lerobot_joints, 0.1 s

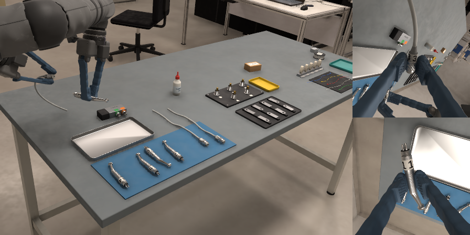R joints 102 23 -110 68 -111 120 -108, 585 -197 170, -25 -14 -96, 91 30 -29, 12. L joints 123 -6 -126 115 -147 85 -142, 538 -55 194, 80 3 -60, 56 33 76, 15. Camera 44 -1035 678, 64 58 -50, 70 -71 7
{"right_j1.pos": 102.2, "right_j2.pos": 23.2, "right_j3.pos": -110.0, "right_j4.pos": 68.3, "right_j5.pos": -111.0, "right_j6.pos": 119.8, "right_j7.pos": -107.9, "right_grip.pos": 10, "left_j1.pos": 123.4, "left_j2.pos": -6.1, "left_j3.pos": -126.2, "left_j4.pos": 114.8, "left_j5.pos": -147.1, "left_j6.pos": 85.1, "left_j7.pos": -142.4, "left_grip.pos": 12}

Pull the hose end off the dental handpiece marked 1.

{"right_j1.pos": 98.3, "right_j2.pos": 27.5, "right_j3.pos": -107.6, "right_j4.pos": 72.1, "right_j5.pos": -111.6, "right_j6.pos": 110.3, "right_j7.pos": -112.7, "right_grip.pos": 0, "left_j1.pos": 120.6, "left_j2.pos": 0.4, "left_j3.pos": -121.9, "left_j4.pos": 115.5, "left_j5.pos": -144.2, "left_j6.pos": 80.8, "left_j7.pos": -140.4, "left_grip.pos": 0}
